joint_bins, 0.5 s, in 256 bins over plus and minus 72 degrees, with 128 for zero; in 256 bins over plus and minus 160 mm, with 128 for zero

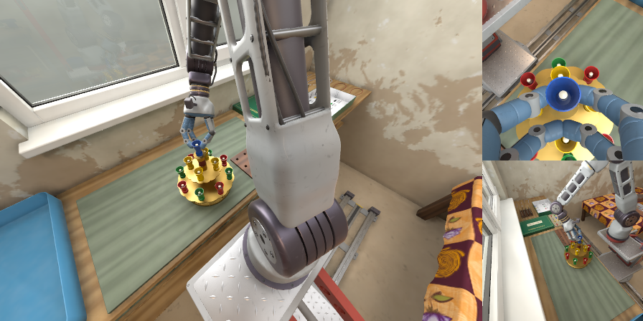R joints 17 24 114 19 74 -68, 646 -30 244, -37 44 -81, 76 65 0, 18, tips 19 -16 145, 18 18 146, -18 4 141, -18 -5 141. Torso joints 430. Base. Head -43 49. Camera 260 137 617, 48 -45 -76, -68 -73 0

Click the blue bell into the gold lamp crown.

128 130 129 128 126 127 6 128 128 128 129 128 128 128 128 128 128 128 128 128 128 128 128 128 128
